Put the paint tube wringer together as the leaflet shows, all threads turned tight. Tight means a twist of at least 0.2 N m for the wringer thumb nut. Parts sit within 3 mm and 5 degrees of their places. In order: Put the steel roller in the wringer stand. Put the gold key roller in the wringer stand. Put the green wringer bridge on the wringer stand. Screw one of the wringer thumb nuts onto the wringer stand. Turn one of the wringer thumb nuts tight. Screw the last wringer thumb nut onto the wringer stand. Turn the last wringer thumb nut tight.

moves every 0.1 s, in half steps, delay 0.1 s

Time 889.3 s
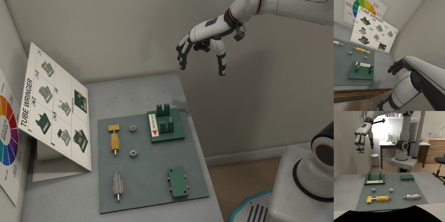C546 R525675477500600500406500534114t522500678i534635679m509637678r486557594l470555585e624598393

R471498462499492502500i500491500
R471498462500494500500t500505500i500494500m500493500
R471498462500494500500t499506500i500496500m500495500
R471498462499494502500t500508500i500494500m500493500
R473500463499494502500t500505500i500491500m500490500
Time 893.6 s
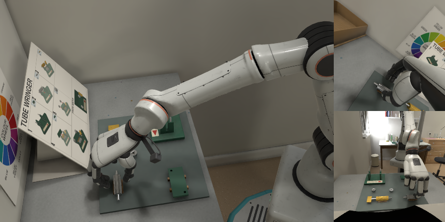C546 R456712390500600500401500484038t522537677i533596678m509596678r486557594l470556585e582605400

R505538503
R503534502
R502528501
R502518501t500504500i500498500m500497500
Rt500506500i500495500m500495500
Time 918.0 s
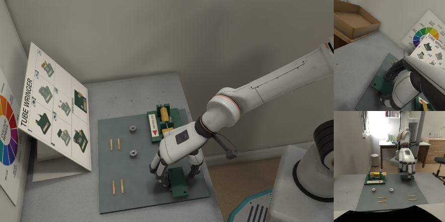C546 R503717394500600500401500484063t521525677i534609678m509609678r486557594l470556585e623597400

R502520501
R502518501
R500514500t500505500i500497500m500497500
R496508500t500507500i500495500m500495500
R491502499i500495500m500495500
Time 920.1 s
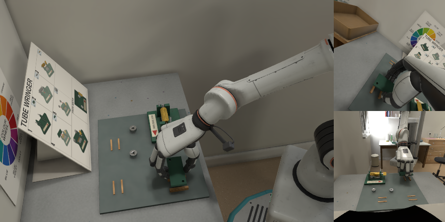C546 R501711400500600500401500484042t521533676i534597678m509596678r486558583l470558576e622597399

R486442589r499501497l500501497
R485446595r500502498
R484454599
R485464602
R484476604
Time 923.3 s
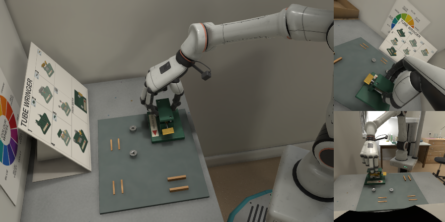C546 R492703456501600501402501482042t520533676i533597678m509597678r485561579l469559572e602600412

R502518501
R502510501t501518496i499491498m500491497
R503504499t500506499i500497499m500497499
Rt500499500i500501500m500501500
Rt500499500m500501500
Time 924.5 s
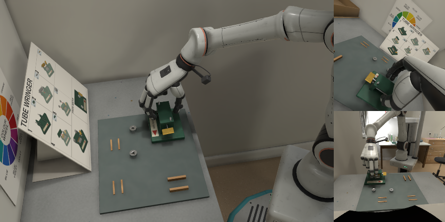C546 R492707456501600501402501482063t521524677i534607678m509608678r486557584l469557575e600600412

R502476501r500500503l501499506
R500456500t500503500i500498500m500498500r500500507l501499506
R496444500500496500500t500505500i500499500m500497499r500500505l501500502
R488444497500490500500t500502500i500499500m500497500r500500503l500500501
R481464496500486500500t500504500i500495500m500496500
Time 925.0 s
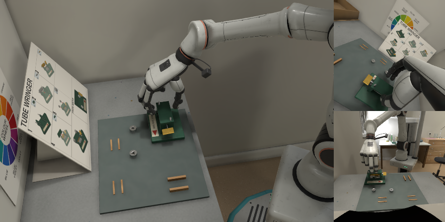C546 R491699456501600502402501481060t521526677i534607678m509607678r486557593l470555584e602599411

R475486495498482499500t500504500m500495500
R464506495498474499500t500504500i500496500m500495500
R453520494499464502500t500504500i500496500m500495500l501500500
R438538492499454502500t500504500i500496500m500496500
R428552489497448501500t500504500i500496500
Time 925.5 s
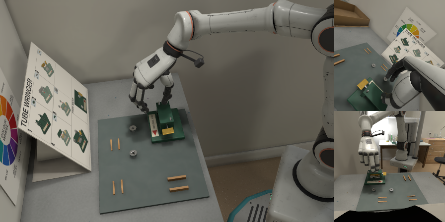C546 R483697455501600502409502460048t521531677i534601678m509600678r486557593l469555585e593603417

R430558490497450501500i500499500
R440554491496458502500t500509498i500496499m499495498r500500498l500500498
R456542493498468503500t500502500i500499500m500499500r500500501l501500500
R471528495498478503500t500506499i500497500m500497500r500500498l500500498
R485512498499490502500t500497501i500501501m500502501r500500501l500500501
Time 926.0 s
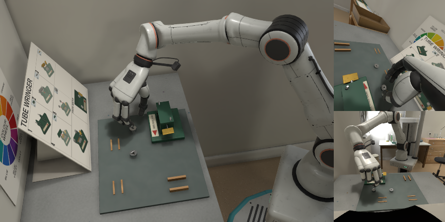C546 R465711452500600501433501425035t522540676i534596677m509594677r486557593l470556584e569618429

hold
Ri500501500
hold
hold
R502516501
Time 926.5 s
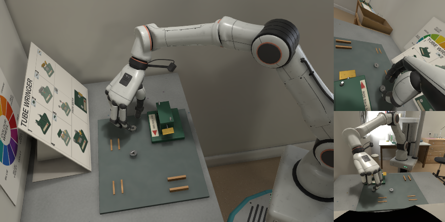C546 R463712452500600500437500422038t521537677i534597678m509596678r486557593l470556585e566621430

R502532501
R502540501
R503534499
R503526499
R502518501t500503500i500498500m500497500
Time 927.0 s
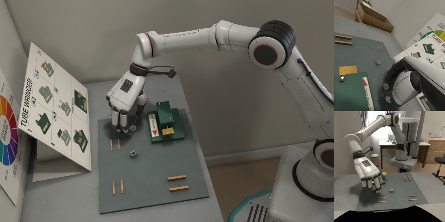C546 R463720452500600500437500423038t521537677i534597678m509596678r486557593l470556585e565623431

Rt500505500i500496500m500495500
Rt500505500i500496500m500495500
Rt500505500i500496500m500495500
R503498499t500504500i500496500m500495500
Rt500504500i500496500m500495500
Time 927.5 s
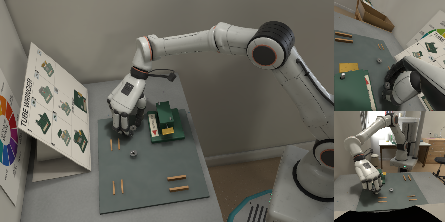C546 R463723452500600500437500423028t522542677i534592678m509590678r486557593l470556585e564623432

Rt500504500i500495500m500495500
Rt500504500i500495500m500495500
Rt500499500i500495500m500500499
Ri500495500m500501499
Rt500506499i500499500m500497499
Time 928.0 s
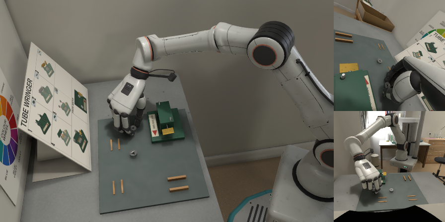C546 R463723452500600500437500423019t522545677i534585678m509586678r486557593l470556585e564623432

Rt501513497i499498499m500494499r500500497l501501497
R502496501t501510498i499499499m500495499r500500496l501501496
R502478501499498502500t500510497i499497498m500495498r500500496
R506458501499496502500t500510497i499495498m500494497r500500496l501501496
R518440508500486500500t500512496m500493497r500500496
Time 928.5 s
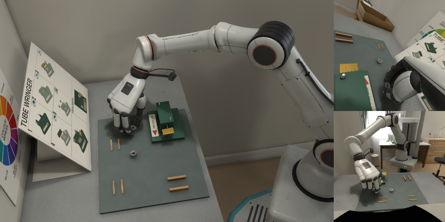C546 R463721452499600500437499422017t522547677i533585678m509585678r486557590l470556581e565623432

R531432518501474498500r500501496l500501497
R544430528500464500500t500514496i499494498m499492497r500501496l500501497
R554430531498456499500t500515496i499493498r499501496l500501497
R558430536499452497500r499501496l500501497
R560436537500454496500l500501497
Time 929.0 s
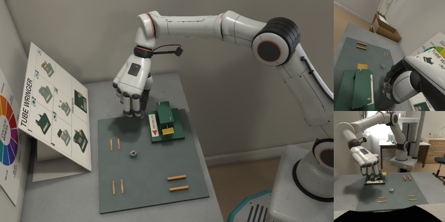C546 R472703457497600500460499408016t522547676i534585678m509585678r486558583l470558576e568621434

R559458534499460495500m500491497r500502498
R554480531499466495500
R538506522500478493500r500502499l500500499
R522522510501488494500
R510520503500494496500
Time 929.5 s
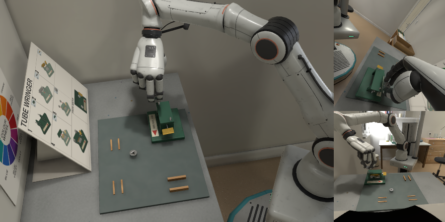C546 R486694466497600500493500400016t522547677i534585678m509585678r486560580l469559573e568623438

hold
hold
hold
hold
R504502498497500501500
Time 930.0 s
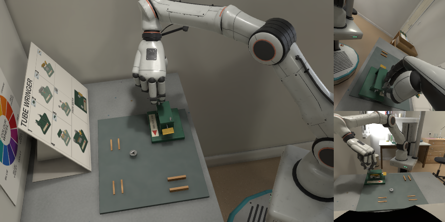C546 R487697467499600500495500400016t522547677i534585678m509585678r486561580l469559572e567625438

R505506499496500502500
R504508500498502503500
R503508499
R503506499
R503506499
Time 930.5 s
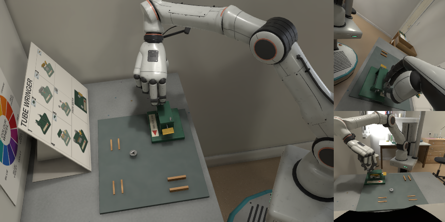C546 R488700466497600499494498400016t522547677i534585678m509585678r486561580l469559572e568624438

R503506499
R503506499
Ri499494498m500491495
hold
hold
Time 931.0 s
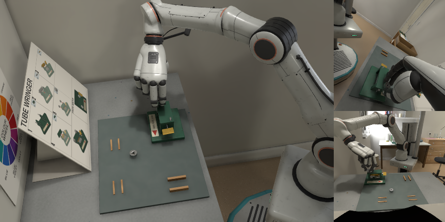C546 R488701466497600499494498400016t522547677i534585678m509584678r486561580l469559572e567624439

hold
hold
R501502498t501517495m499490496
R501504498t501518495
R503504499i499493498
R503502499500502500500
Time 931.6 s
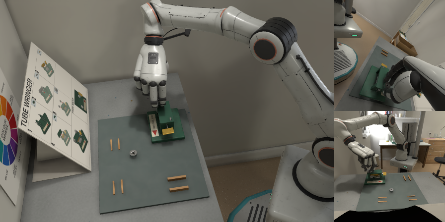C546 R488702466497600499494499400016t522547677i534584678m509584677r486561580l469559572e567624439

R503500499500520500500
R503500499500542500500
R504500498501564498500
R504500498501582498500
R504500498502592501500
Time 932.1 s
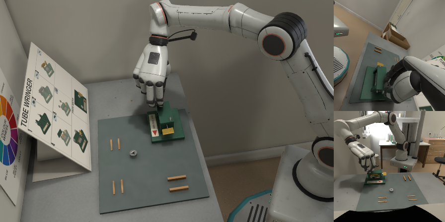C546 R488702466499600500466499406016t521547677i534584678m509584677r486561580l469559572e573618436

R504500498502596501500
R504500498501592503500
R504500498501588503500
R504500498503578502500
R504500498503564502500
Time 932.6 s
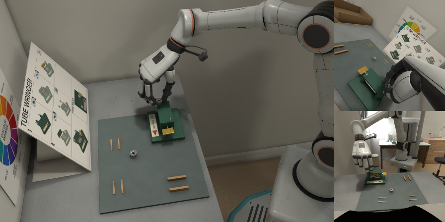C546 R488702466501600499407500464016t521547677i534584678m509584677r486561580l469559572e592604422

R504500498503554502500
R504500498502552501500
R504500498502546501500
R504500498503540499500
R504500498503536499500
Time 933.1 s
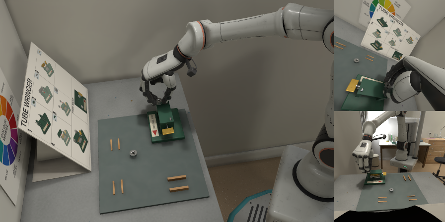C546 R488702466500600499401500517016t521548677i534584678m509585678r486561580l469559572e601600412

R504500498503536499500
R504500498502538501500
R502500497502538501500
R502500497501536498500
R502500497501536498500
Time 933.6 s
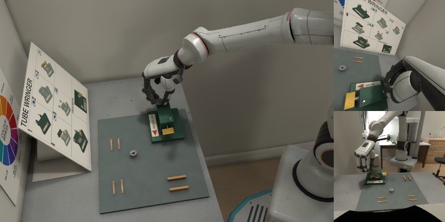C546 R488702466499600499413500550016t522548677i534585678m509585678r486561580l469559572e603599408

R502500497501536498500
R502500497501536498500
R502500497501544498500
R502500497501556498500
R501500498503564499500
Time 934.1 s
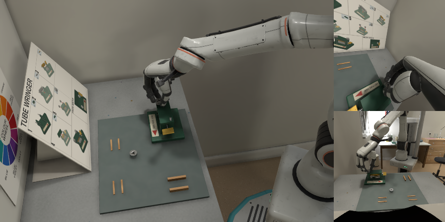C546 R488702466499600499437500577016t522548677i534585678m509585678r486561580l469559572e602599407

R501500498501572498500t502516495m500488495
R501500498501584498500
R501500498499594497500
R498500499500596496500
R498500499500596496500
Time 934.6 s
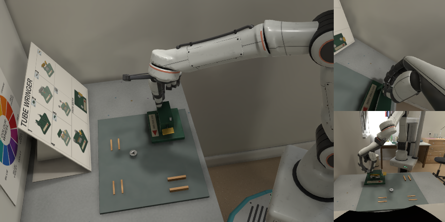C546 R488702466498600500506501600016t523548677i534585678m509585678r486561580l469559572e587603408

R500500500499596497500
R500500500499594497500
R500500500499592497500
R500500500498588499500
R502500501497582501500
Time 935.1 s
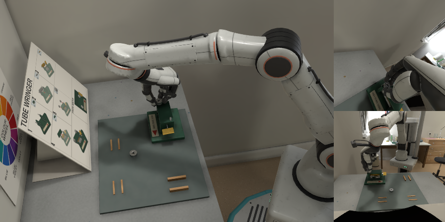C546 R487702466499600501582500558016t523548677i534585678m509584678r486561580l469559572e562619415

R502500501497574501500
R500500500498558499500
R500500500498540499500
R501500498497520501500
R503500499t500511497i499495498m499493497
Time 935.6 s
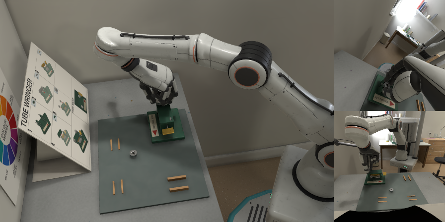C546 R487702466500600501600500501016t523548677i534585678m509584678r486561580l469559572e551634424

Rt500503499i500499499m500498499
Rt500499500i500501500m500501500
Rt500499500i500502500m500502500
Rt500498500i500502500m500502500
Rt500498500i500502500m500502500
Rt499495500i500505500m500505500r500499502l500499502
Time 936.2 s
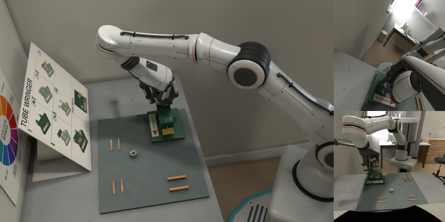C546 R487702466499600500600501498021t523545677i535588678m509587678r486561580l469559572e551634425

Ri499504500r500498506l502496504
Rr500498505l501499506
R502498501500494500500r500498509l501499504
R501496503500476500500t499500499m500501500l500501505
R501494503500456500500r500499506
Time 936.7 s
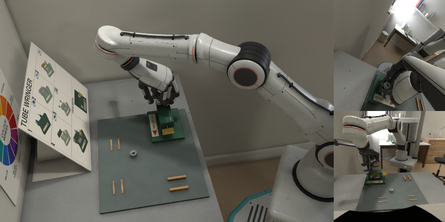C546 R487702466500600500600500502030t522541677i534592678m509592678r486557589l469557579e551634425

R502494501502440501500t499500500l500500502
R504496498502428501500r500500502l500500502
R502496497502418501500
R502494497502410501500l501499502
R504494498502408501500
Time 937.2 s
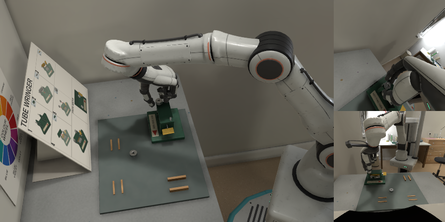C546 R487702466500600499578500563031t521540677i534592678m509592678r486557593l469557583e560621416

R504496498502406501500
R504496498501408503500l500499501
R505496496501406503500
R505496499501408503500
R505496499501410503500
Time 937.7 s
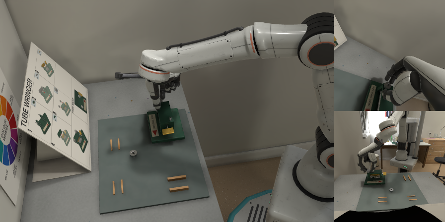C546 R487702465501600499500501600031t521540677i534592678m509592678r486557594l469555584e584605409

R507496500501418503500
R507494500500428504500
R504496500498434503500
R503496502501446503500
R505496503501458503500
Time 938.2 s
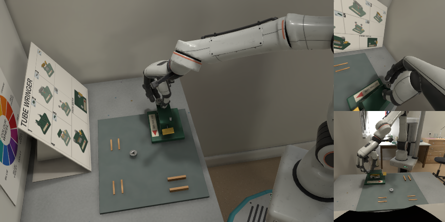C546 R488702465501600500435501576031t521541677i534592678m509592678r486557594l469555584e601599407

R505496503498464503500
R502496504498464503500
R503498502499464502500
R503498502499464502500
R503498502499464502500
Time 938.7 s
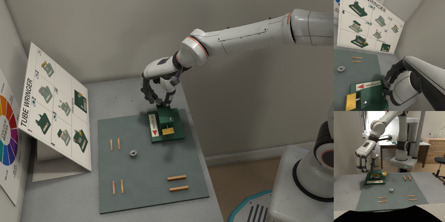C546 R488702465501600500412500548031t521541677i534592678m509592678r486557594l469555584e603599408

R502498504499464502500
R503498502499462502500
R503498502497462501500
R502498501497456501500
R501498503499450502500
